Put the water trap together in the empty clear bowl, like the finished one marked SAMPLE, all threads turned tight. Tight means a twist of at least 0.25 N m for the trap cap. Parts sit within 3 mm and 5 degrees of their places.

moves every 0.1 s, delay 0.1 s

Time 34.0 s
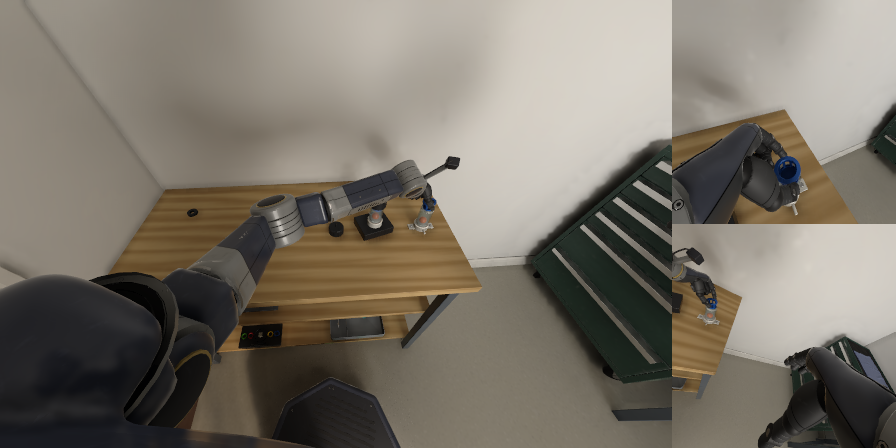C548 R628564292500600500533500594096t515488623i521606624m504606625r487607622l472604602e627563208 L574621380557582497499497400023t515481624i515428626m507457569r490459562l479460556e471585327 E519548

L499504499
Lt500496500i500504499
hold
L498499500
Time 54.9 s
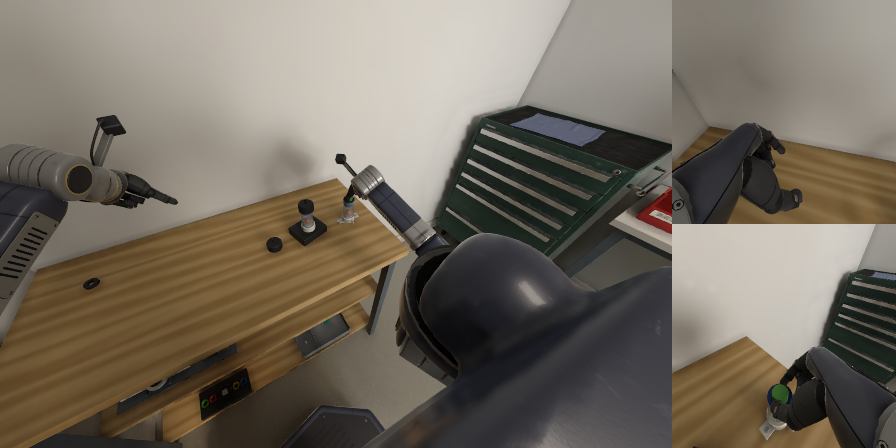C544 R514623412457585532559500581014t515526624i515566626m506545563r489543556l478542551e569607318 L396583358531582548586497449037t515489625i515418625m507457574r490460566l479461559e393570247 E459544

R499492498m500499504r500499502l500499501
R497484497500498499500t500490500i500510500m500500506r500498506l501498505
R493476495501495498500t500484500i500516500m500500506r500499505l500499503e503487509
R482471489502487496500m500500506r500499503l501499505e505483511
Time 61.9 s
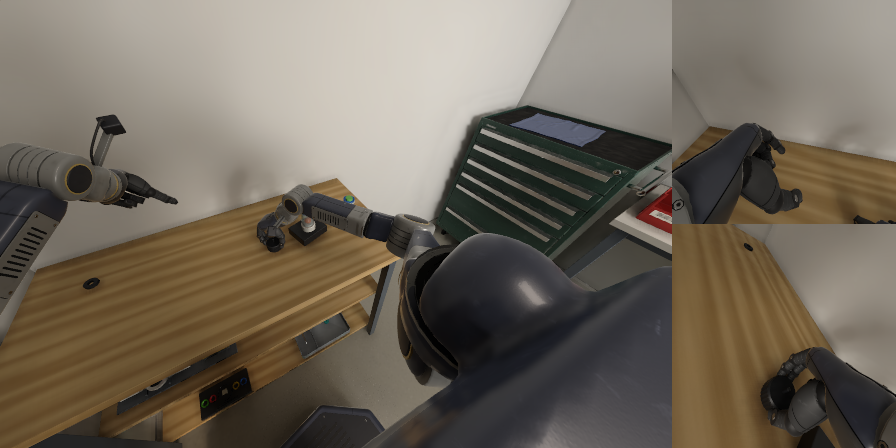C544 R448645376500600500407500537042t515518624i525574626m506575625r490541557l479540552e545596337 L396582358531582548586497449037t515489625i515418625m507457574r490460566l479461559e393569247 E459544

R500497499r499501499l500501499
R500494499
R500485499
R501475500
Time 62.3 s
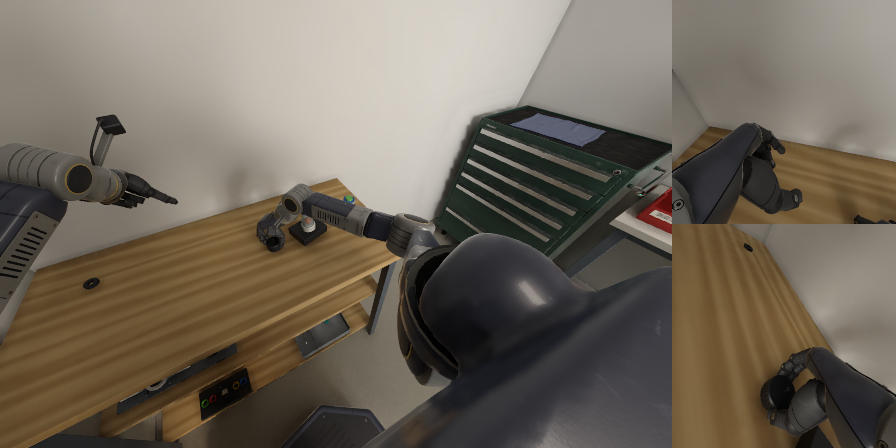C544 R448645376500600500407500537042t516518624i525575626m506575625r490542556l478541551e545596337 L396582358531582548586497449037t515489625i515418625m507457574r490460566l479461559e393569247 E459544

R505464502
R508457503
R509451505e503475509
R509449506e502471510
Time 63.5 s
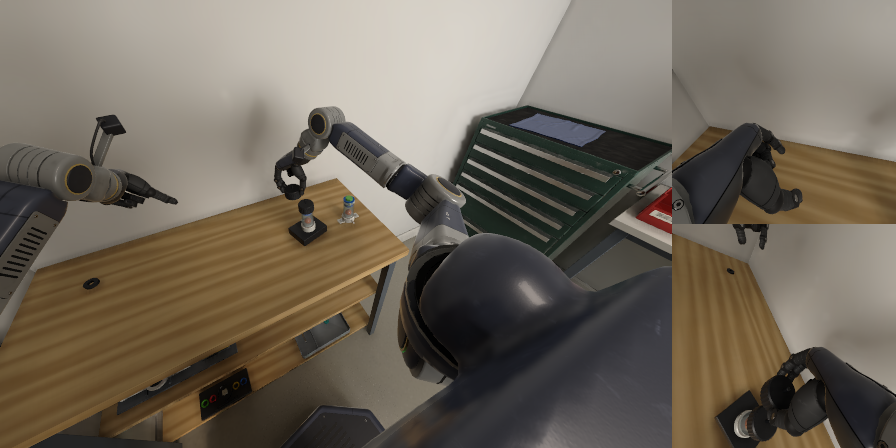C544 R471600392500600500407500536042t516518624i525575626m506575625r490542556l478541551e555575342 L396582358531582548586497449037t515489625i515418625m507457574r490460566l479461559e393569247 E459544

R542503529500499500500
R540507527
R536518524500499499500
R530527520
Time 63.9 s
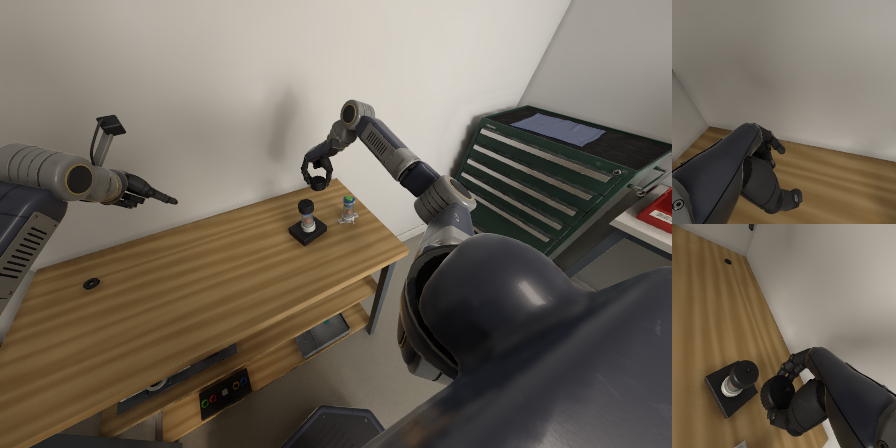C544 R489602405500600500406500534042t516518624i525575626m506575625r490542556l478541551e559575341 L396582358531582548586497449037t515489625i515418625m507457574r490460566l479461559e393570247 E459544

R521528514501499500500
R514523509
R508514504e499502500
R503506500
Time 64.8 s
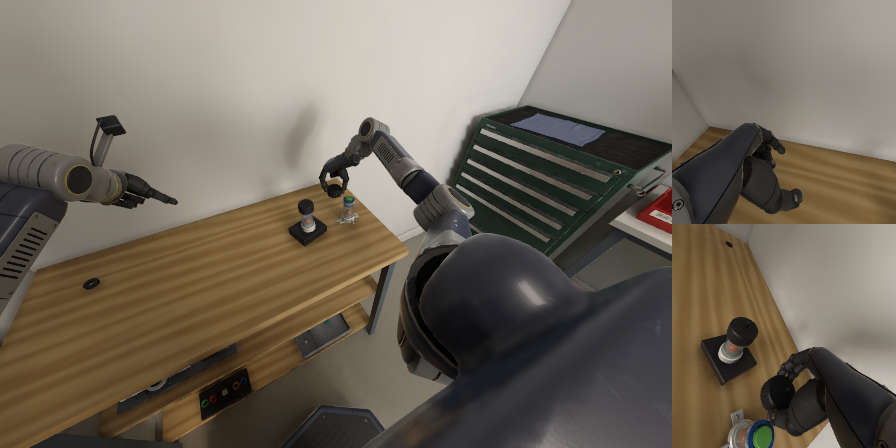C544 R500616413500600501405500532042t516518624i525575626m506575625r490542556l478541551e559579339 L396583358531582548586497449037t515489625i515418625m507457574r490460566l479461559e393570247 E459544

R500497498
R500494498
R500486500
R501481501499502501500
R501490504496509503500
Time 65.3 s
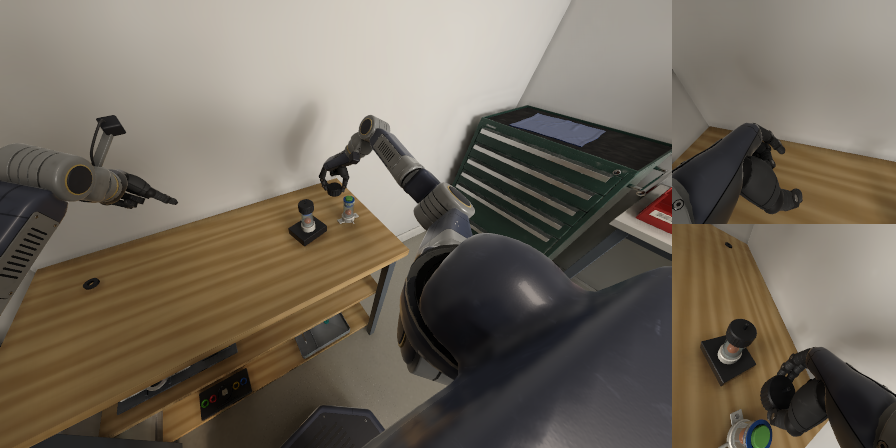C544 R500613414500600501405500533042t516518624i525575626m506575625r490542556l478541551e559578340 L396583358531582548586497449037t515489625i515418625m507457574r490460566l479461559e393570247 E459544

R502502508494517506500t502533490i497481495r500501500
R503511511493522508500
R504515513493525509500
R504517513492525509500e502510496
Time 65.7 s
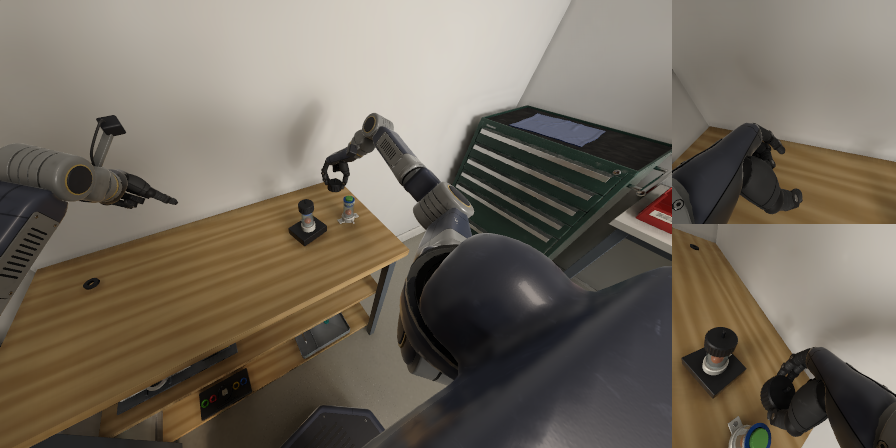C544 R501613417491599493415496553042t516518624i524574626m506575625r490543556l478541551e559579340 L396583358531582548586497449037t515489625i515418625m507457574r490460566l479461559e393570247 E459544

R504516513492525509500
R504516514492525509500
R504517513492525509500
R504517513492526509500
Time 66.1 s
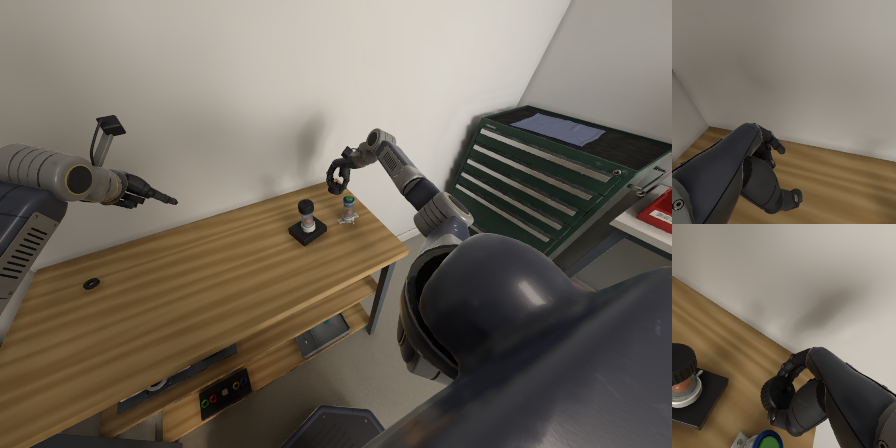C544 R502621424474596487442495581042t515518624i524574625m506575625r490543556l478541551e559584338 L396583358531582548586497449037t515489625i515418625m507457574r490460566l479461559e393570247 E459544

R505517513492526509500
R504517512493525509500
R503518512493525509500
R503517512492525509500e495504500
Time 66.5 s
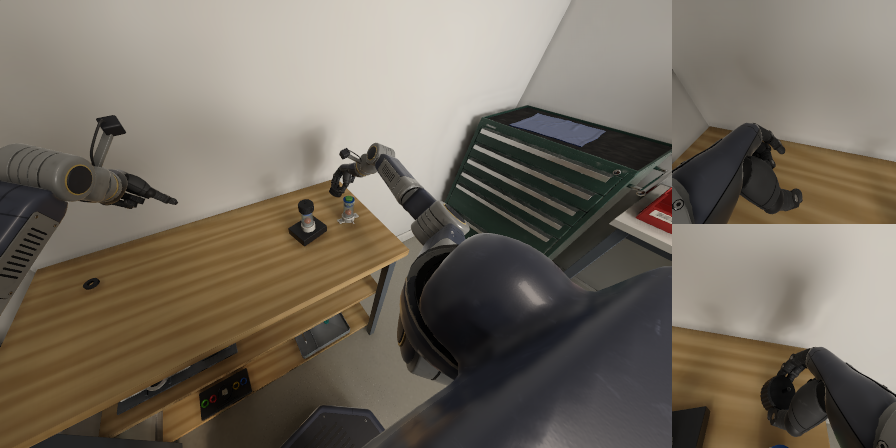C544 R503629430456589490478500597042t515518624i524574625m506575625r490543556l478541551e559589336 L396583358531582548586497449037t515489625i515418625m507457574r490460566l479461559e393570247 E459544

R503517511492525509500e495502501
R503515510493524508500
R502514508493521508500
R502512505495515506500
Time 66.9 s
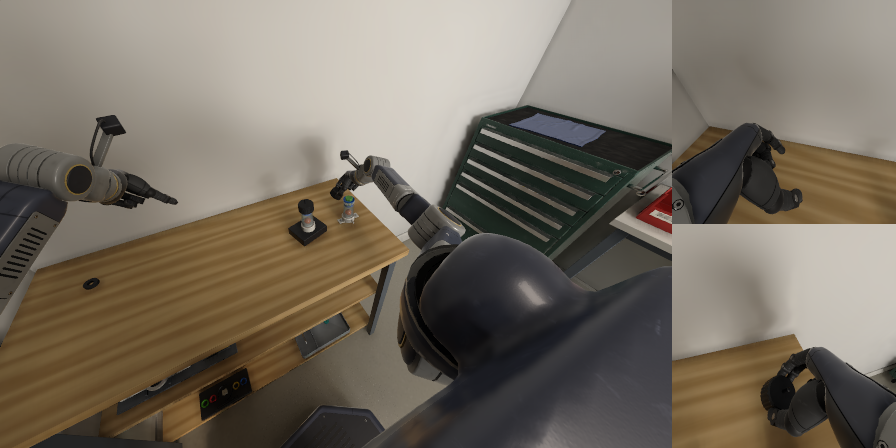C544 R504636436442581499514512598042t515518624i524574625m506575625r490543556l478541551e557591336 L396583358531582548586497449037t515489625i515418625m507457574r490460566l479461559e393570247 E459544

R502510503497509503500
R500510501499505501500
R500511500
R500511499
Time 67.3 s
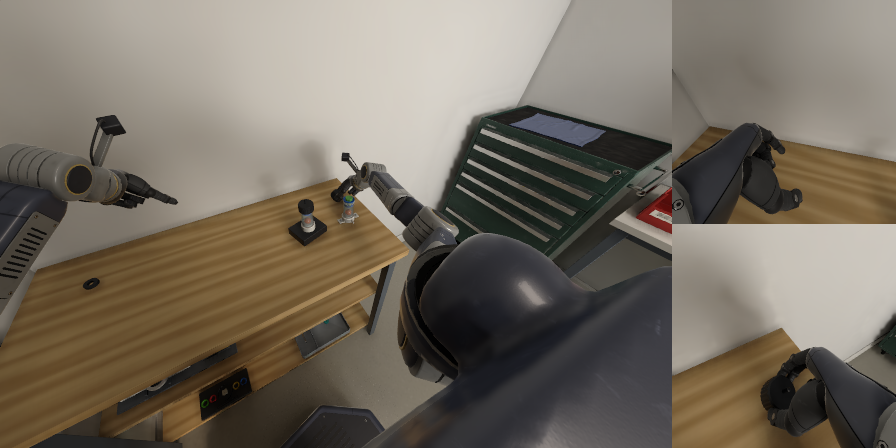C544 R504642439437578504529518594042t515518624i524574625m506575625r490543556l478541551e554592336 L396583358531582548586497449037t515489625i515418625m507457574r490460566l479461559e393570247 E459544

R500509498
R501510497
R501511497t501526494i498486497m500489498
Rt499509499i499495499m500497500
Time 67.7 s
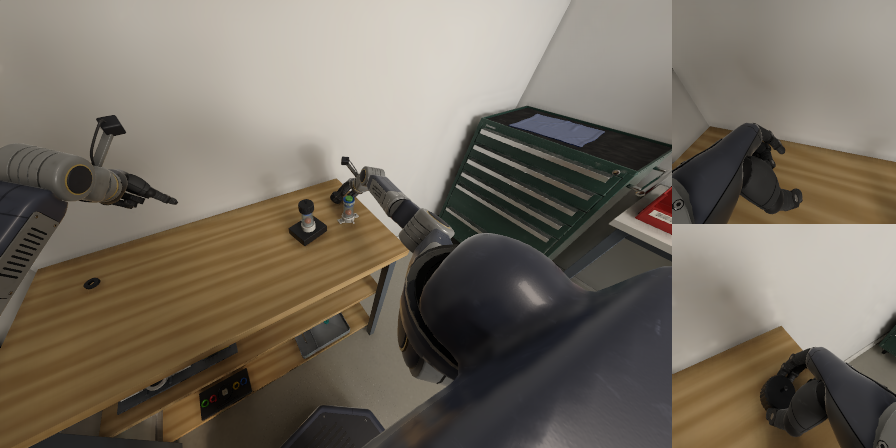C544 R504644440437577505529517594042t518517624i525574625m507573625r490543556l478541551e553593337 L396582359531582548586497449037t515489625i515418625m507457574r490460566l479461559e393570247 E459544

Rt498500500i500501500m500501500
Rt498498500i499502500m500503500
Rt499499500i500504500m499504501
Rt499498499i500505500m499506501
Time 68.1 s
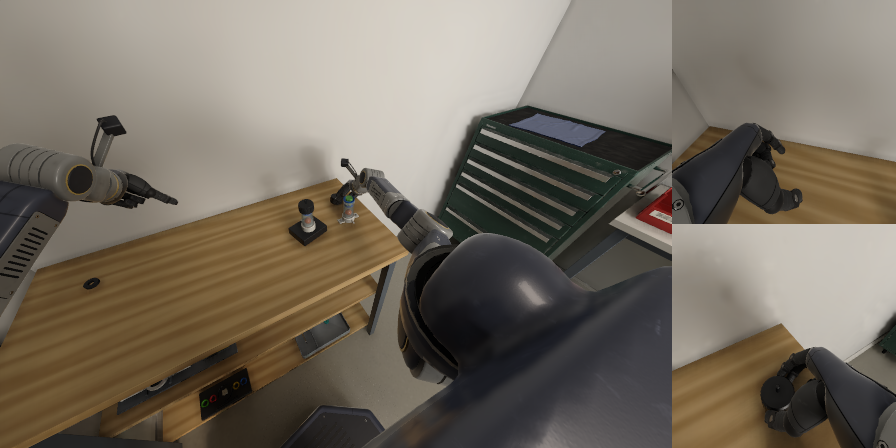C544 R504646439437578505529518594046t517513625i525575625m507573624r490543556l478541551e552594336 L396583358531582548586497449037t515489625i515418625m507457574r490460566l479461559e393570247 E459544

Rt498492499i500510500m499515501r500499502l500499504
Ri499508500m499517501r500498506l500499503
Rt499496500m498518501r500499504l501498506
Rt499501501m498516502l501500503
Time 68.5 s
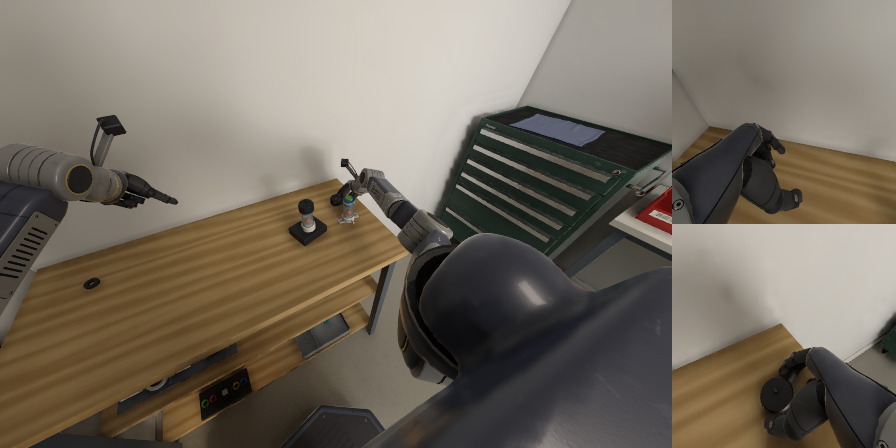C544 R504646439437578505529517594061t516507624i524585626m507579624r490541559l478541554e552594337 L396582359531582548586497449037t515489625i515418625m507457574r490460566l479461559e393570247 E459544

Rm498515502r500500502l500501503
Rt500502500m498514502l500500502
Rm498514502r500500502
Rm498514502r500500502
Rr500500502l501500501
Rr500500502l501500501
Rm497513501
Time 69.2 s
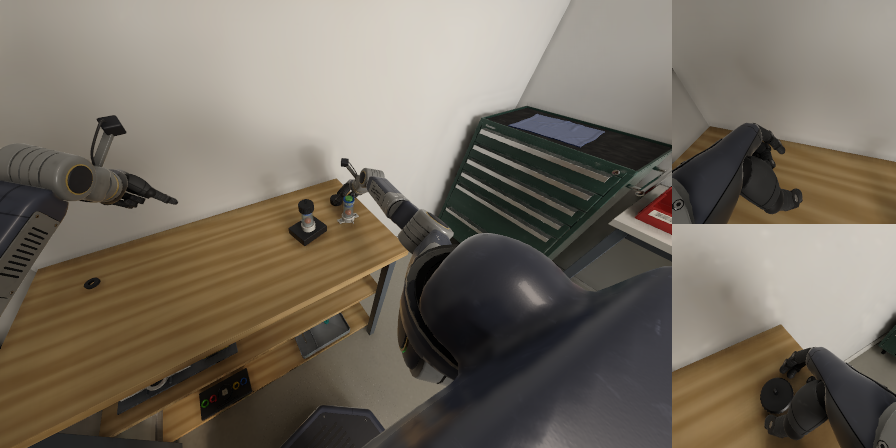C544 R504645440437578506529517594063t515508624i524586625m507587625r490541565l479540559e552594337 L396582359531582548586497449037t515489625i515418625m507457574r490460566l479461559e393570248 E459544

Rr500499501l500499501
R502504498r500499501
R503501498
R506493498
R508484498499499499500
R505478498500495495500m500499500
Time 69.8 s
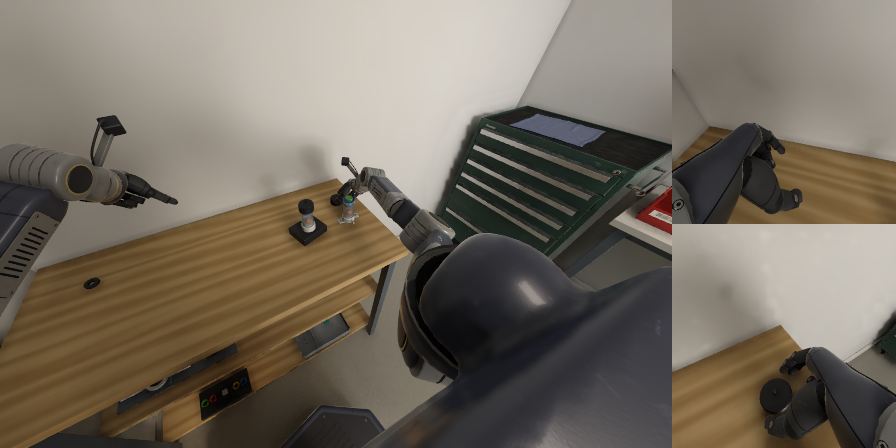C544 R505644439437578505529517594068t515508624i524586625m505596626r490540566l478539560e554593336 L396583359531582548586497449037t515489625i515418625m507457574r490460566l479461559e393570247 E459544

R500478498502491489500m502490500
R495482498504487483500m502488499
R493487498504484480500e489479511
R493490498504484479500
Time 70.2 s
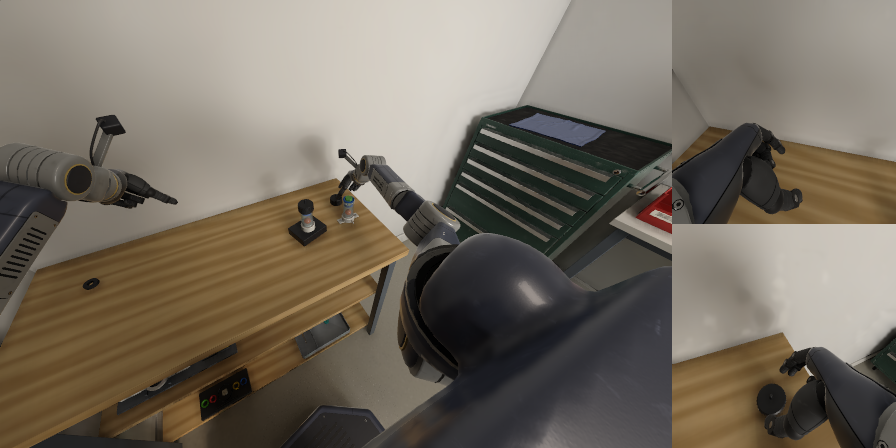C544 R506636439450587500520511597065t515508624i524586625m506590626r490540566l478539560e554588338 L396582358531582548586497449037t515489625i515418625m507457574r490460566l479461559e392569247 E459544

R493490499505484479500
R493491498504484479500
R493492498504485480500
R494493498503488484500
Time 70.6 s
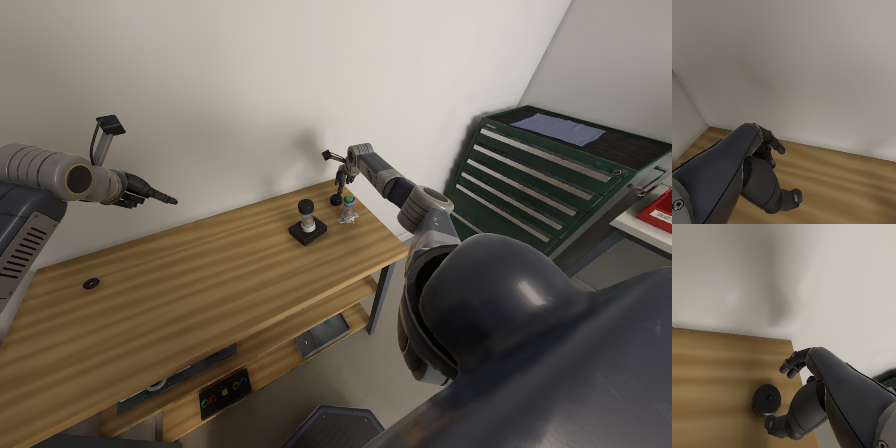C544 R504633439480598497497502600063t515508624i524586625m506586625r490540566l478539560e549580342 L396582358531582548586497449037t515489625i515418625m507457574r490460566l479461559e393569247 E459544

R496495498502491489500
R498496498502495493500
R499498498501498497500
R499498498500499499500
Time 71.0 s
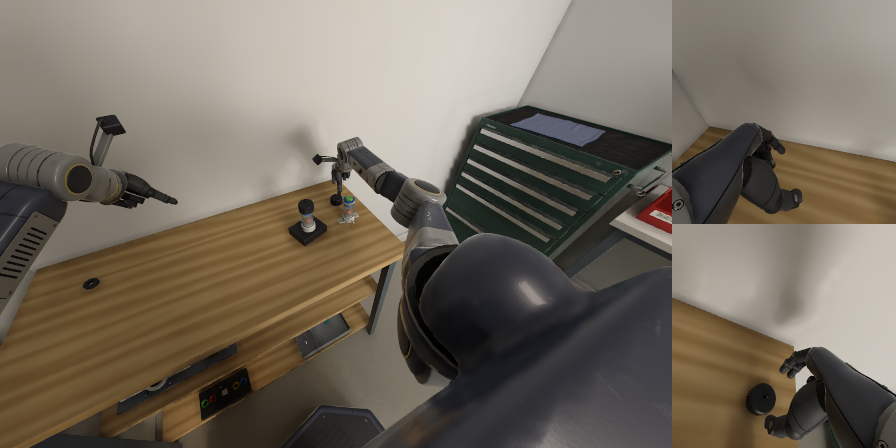C544 R503631439499600499483501599063t515508624i524586625m506586625r490540566l478539560e546577343 L396582358531582548586497449037t515489625i515418625m507457574r490460566l479461559e393569247 E459544

hold
hold
hold
R500501498
R500504498501500500500
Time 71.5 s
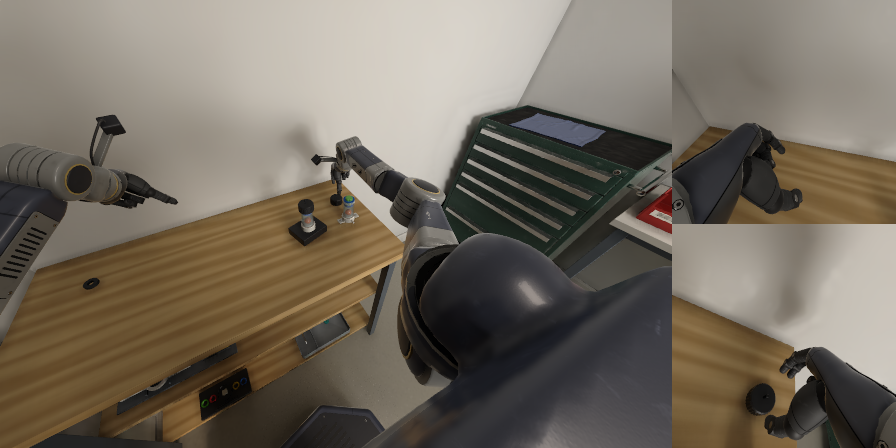C544 R503631439500600499482501598063t515508624i524586625m506586625r490540566l478539560e545577344 L396582358531582548586497449037t515489625i515418625m507457574r490460566l479461559e393569247 E459544

R499510497
R498516497
R497521498
R497523498501501500500
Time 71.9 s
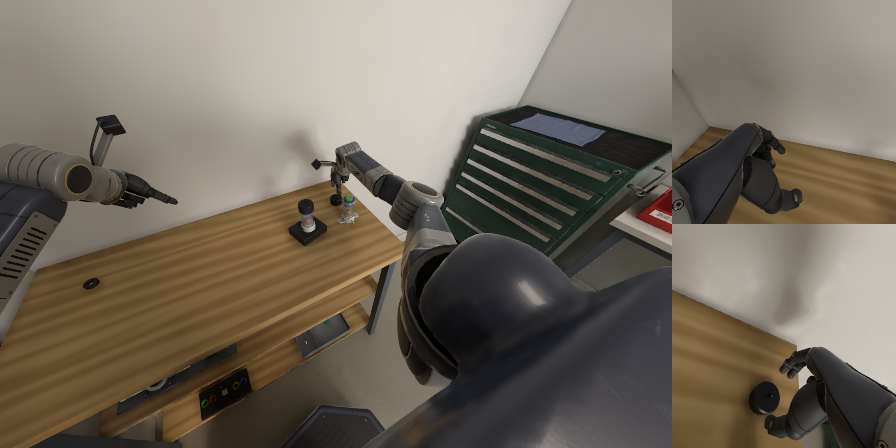C544 R502636439500600500482500598063t515508624i524586625m506586625r490540566l478539560e545580343 L396582358531582548586497449037t515489625i515418625m507457574r490460566l479461559e393569247 E459544

R498518498
R499513498t500504500i500496500m500496500
R500507498t500505500i500495500m500495500
R500504498t500505500i500495500m500495500
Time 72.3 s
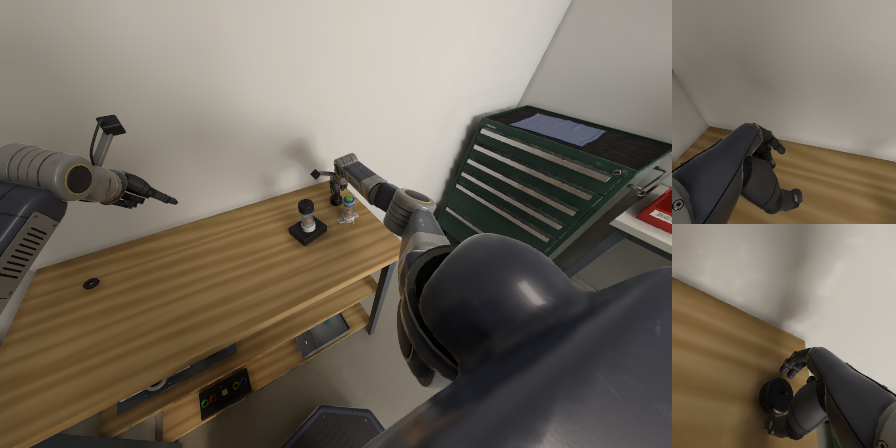C544 R502644439500600501483500599062t515509624i524585625m506586625r490540566l478539560e542583342 L396582358531582548586497449037t515489625i515418625m507457574r490460566l479461559e393569247 E459544

Rt500505500i500495500m500495500
Ri500495500m500495500
Rt500504500i500495500m500495500
Rt500504500i500495500m500495500
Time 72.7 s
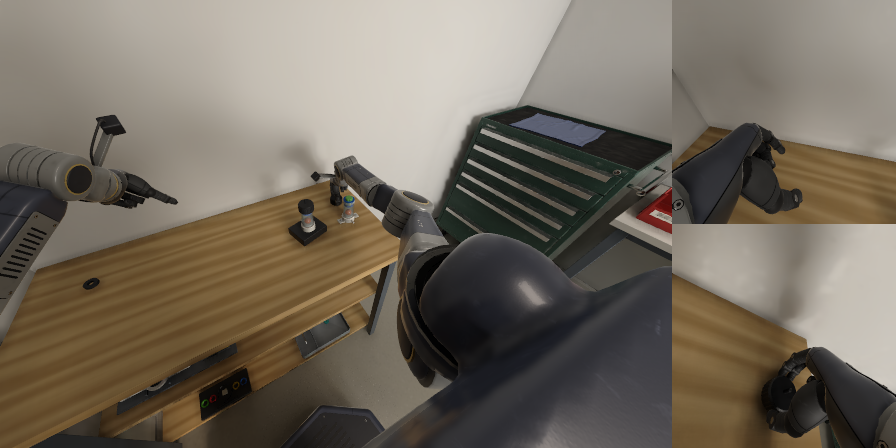C544 R502646439500600501483499599049t515515624i524578625m506579625r490540566l478539560e541584342 L396582358531582548586497449037t515489625i515418625m507457574r490460566l479461559e393569247 E459544

Rt500499500i500495500m501500500
Rt500506500i500497500m500498500l501500499
Rt501519497i499492499m500492498r500501498l501501498
Rt502532492i498487497m499486496r500500497l501500497
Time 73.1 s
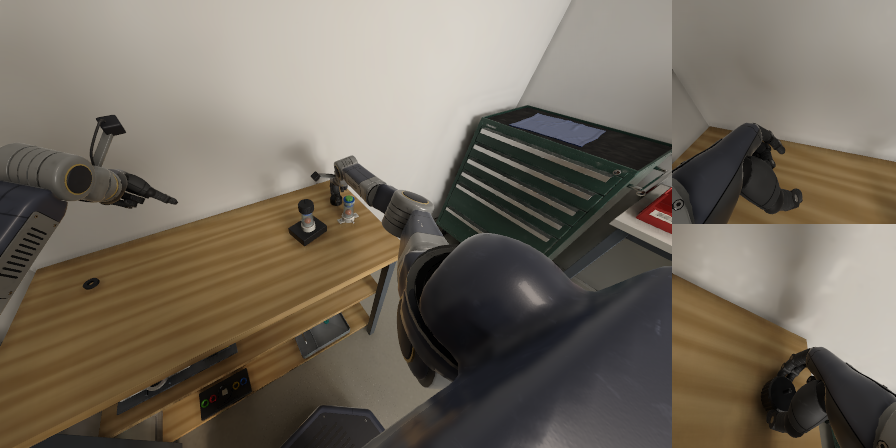C544 R502646439500600501483499599046t515514624i524575626m506577625r490540566l479539560e541584342 L396582358531582548586497449037t515489625i515418625m507457574r490460566l479461559e393569247 E459544

Rt503533491i498485496m500485495r500500497l501500497
Rt503533491i498482496m500482495r500500497l501500497
Rr500500497
Rt503533490r500500497l500500498
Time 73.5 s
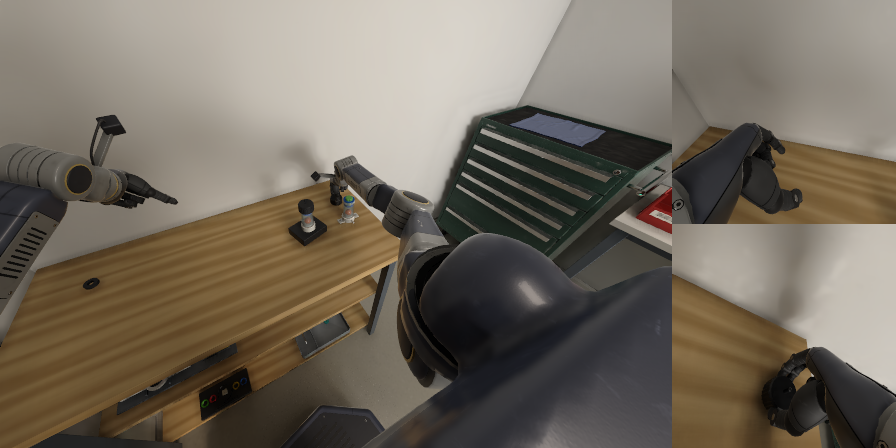C544 R502646439500600501483499599042t515518624i524575625m506576625r490540562l479539556e541584342 L396582358531582548586497449037t515489625i515418625m507457574r490460566l479461559e393569247 E459544

Rr500500497l500500498
R500497498
R500495498r500501497l500501498
R500487497e503492502
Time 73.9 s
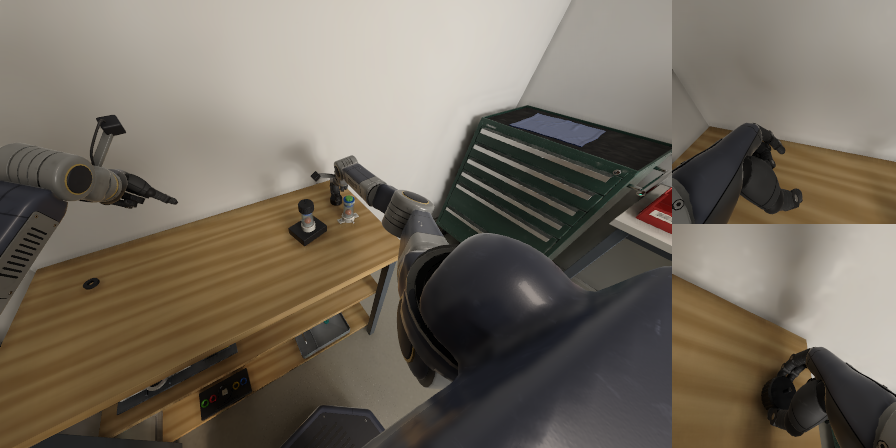C544 R502646439500600501483499599042t515518624i524574626m506575625r490540559l479539554e541584342 L396582358531582548586497449037t515489625i515418625m507457574r490460566l479461559e393569247 E459544

R500478496500498500500
R503470493500491500500r500501499l500501499
R504465488500484500500
R505460484500478500500
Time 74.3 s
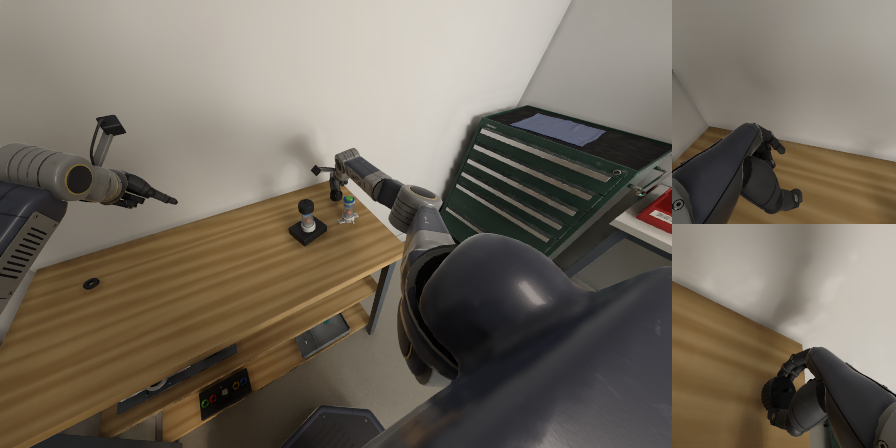C544 R502638437500600501477499597042t515518624i524574626m506575625r490541557l479540552e546581342 L396583358531582548586497449037t515489625i515418625m507457574r490460566l479461559e393569247 E459544

R505459481500475500500r499501499l500501499
R506463480500473500500e517491497
R506470481500473500500e512490498
R506479481500473500500
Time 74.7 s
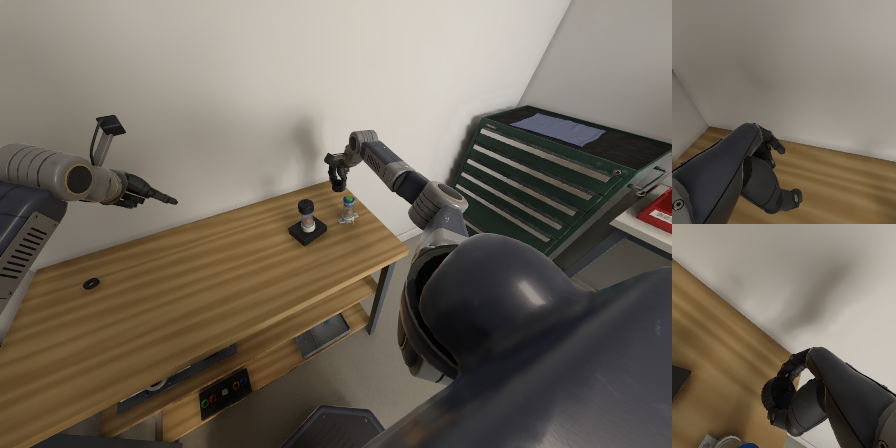C544 R504621431500600501445499583042t515518624i524574626m506575625r490542556l478542551e557577341 L396582358531582548586497449037t515489625i515418625m507457574r490460566l479461559e393570247 E459544

R506487481500473501500
R506495482499474501500
R506500483499476500500
R504501486500480500500
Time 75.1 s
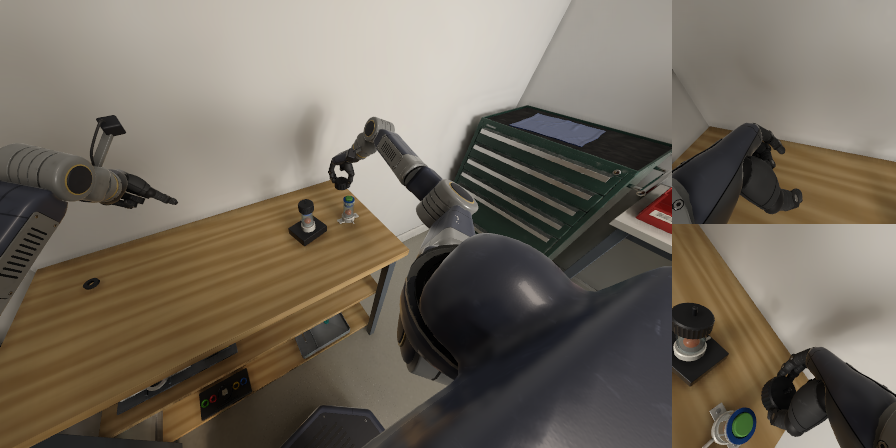C544 R507616423499600501416499555042t515518624i524574626m506575625r490542556l478542551e559577340 L396583358531582548586497449037t515489625i515418625m507457574r490460566l479461559e393570247 E459544

R503501489500485500500
R502500492500491500500
R501499495500496500500
hold
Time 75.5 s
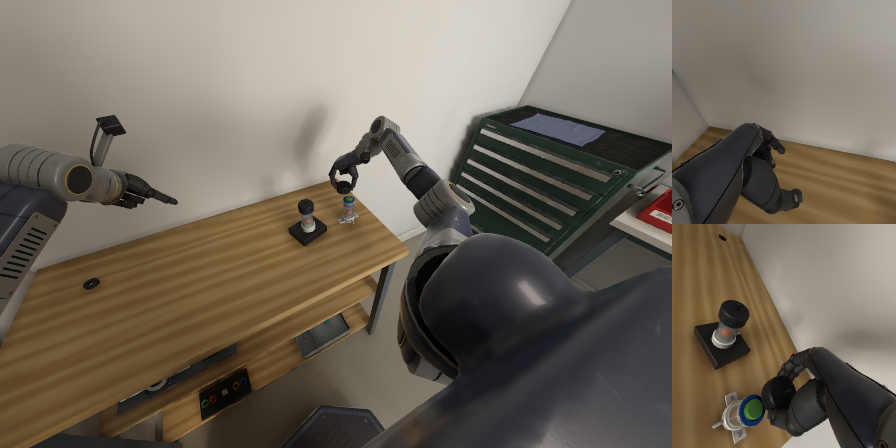C544 R508616419499600501406499534042t515518624i524574626m506575625r490542556l478542551e558577340 L396583358531582548586497449037t515489625i515418625m507457574r490460566l479461559e393570247 E459544

hold
hold
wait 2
R500497498
R499494499
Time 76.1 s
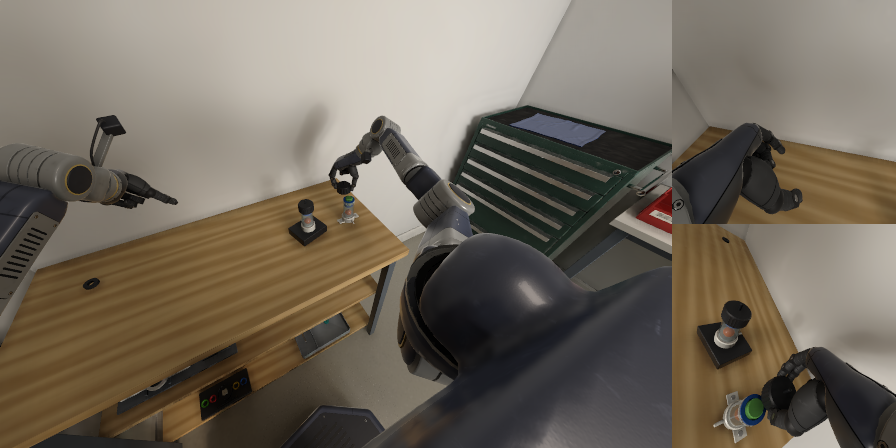C544 R509616419499600501406499533042t515518624i524574626m506575625r490542556l478542551e558577340 L396583358531582548586497449037t515489625i515418625m507457574r490460566l479461559e393570247 E459544

R498486499
R496482498500501500500
R489495499498509499500
R482512501495518498500e495501501
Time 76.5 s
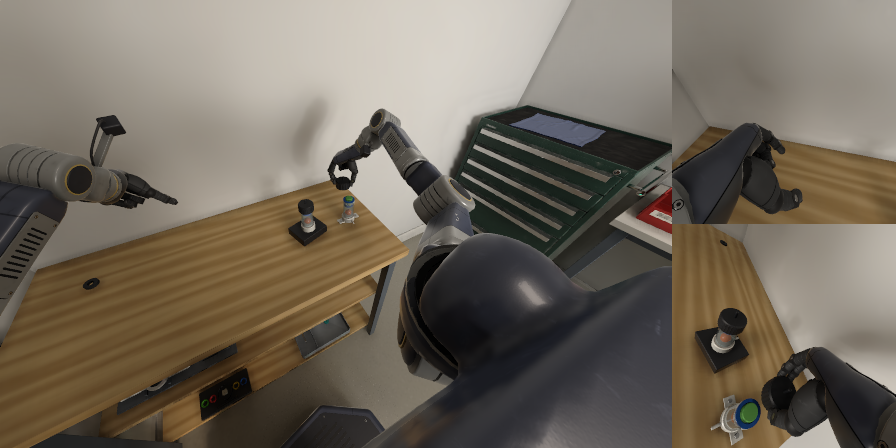C544 R507611419499600501406499535042t515518624i524574626m506575625r490542556l478542551e558575341 L396583358531582548586497449037t515489625i515418625m507457574r490460566l479461559e393570247 E459544

R476525502494524498500
R472530503494526499500
R471532503494527499500
R472531503494527498500
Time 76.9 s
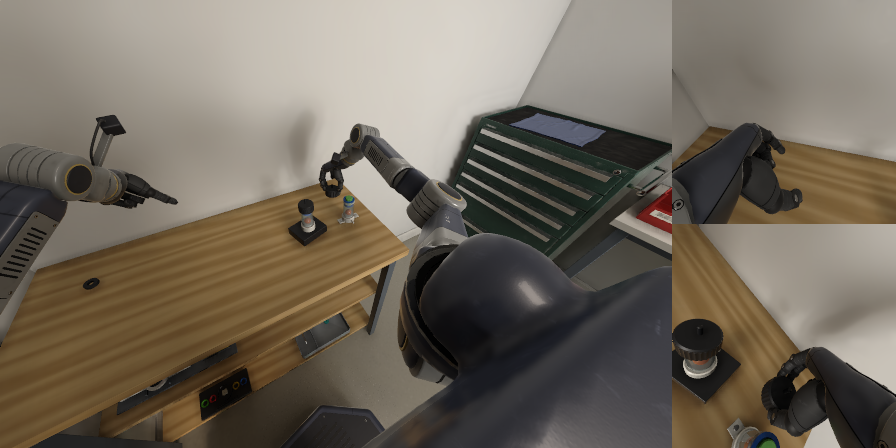C544 R496623420500600491425506566042t515518624i524574626m506575625r490542556l478542551e555577341 L396582358531582548586497449037t515489625i515418625m507457574r490460566l479461559e393569247 E459544

R474529502495524498500
R477526501496521499500
R484521500497516499500
R491515500498510499500
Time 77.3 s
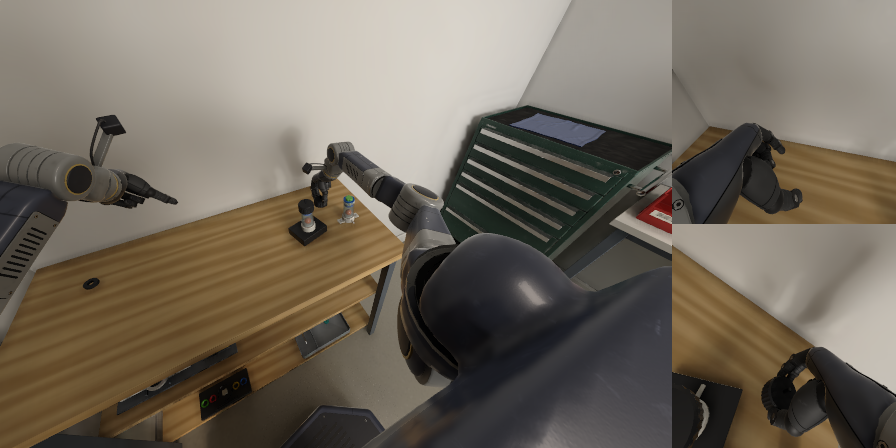C544 R486636421498598483452514587042t515518624i524574626m506575625r490542556l478542551e545580343 L396582358531582548586497449037t515489625i515418625m507457574r490460566l479461559e393569247 E459544

R496512499
R499511498500501500500
R500511498
R499510498
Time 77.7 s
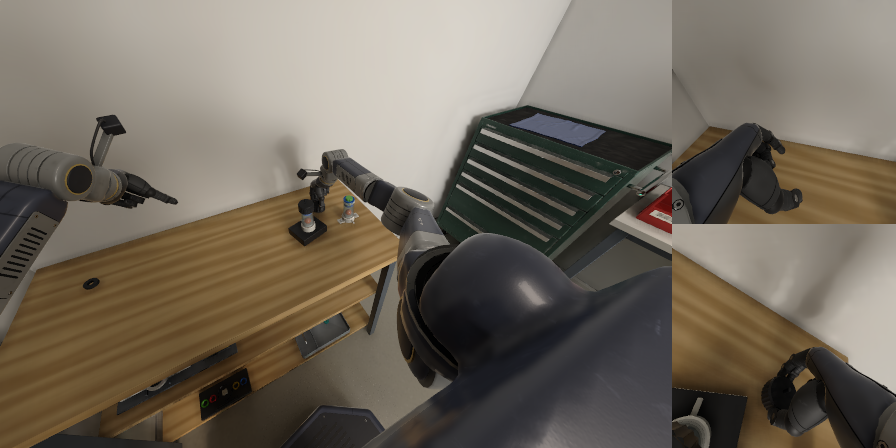C544 R484642422497598481458516589042t515518624i524574626m506575625r490542556l478542551e541582343 L396582358531582548586497449037t515489625i515418625m507457574r490460566l479461559e393569247 E459544

R500507498501500500500
R500503498t502526494i498487497m500487496r500501500
Rt501509499i499495499m500495499r500501500
R500500498t500499500i500501500m500501500r500499500
